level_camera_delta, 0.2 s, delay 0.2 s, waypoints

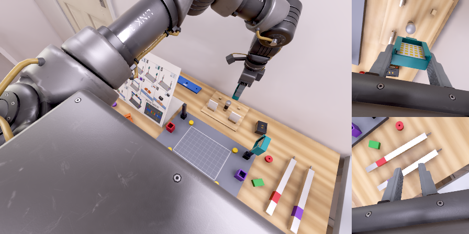R 515 449 35, -25 88 41, 86 0 52, 28. L 274 474 424, 0 100 0, 48 -1 88, 55. Base. Camera 633, 0 86 51, 100 0 0

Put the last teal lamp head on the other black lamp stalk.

R499500501500500500500 L450480490500576500490
